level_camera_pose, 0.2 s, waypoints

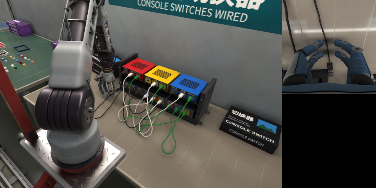R -197 647 886, -6 99 -8, -80 0 60, 27, tips 19 -21 147, 18 21 147, -18 24 146, -18 -24 146. Base. Camera 1481, 1 59 80, 100 -2 0
R451662471494599492420500560027t500500500i500500500m500500500r500500500 B500500500

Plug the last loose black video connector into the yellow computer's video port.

R452661475498600497422500562026
